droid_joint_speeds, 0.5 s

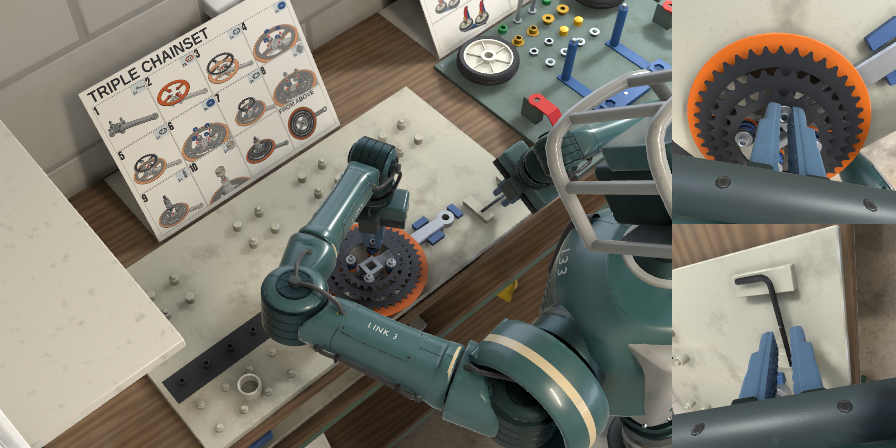R joints 43 50 -59 139 -140 101 -13, 369 -183 49, 41 -4 -91, -91 9 -41, 13. L joints 91 21 -99 92 -90 81 -166, 466 51 64, 1 1 -100, -84 -55 -1, 9. Torso joints 361. Base. Camera -152 691 1347, 43 -39 -81, -71 -70 -4

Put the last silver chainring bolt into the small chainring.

[0.00, 0.00, 0.00, 0.00, 0.00, 0.00, 0.00, 0.88, 0.01, 0.01, -0.02, 0.00, 0.02, -0.03, 0.63, 0.78, 0.001, 0.000, 0.000, 0.000]
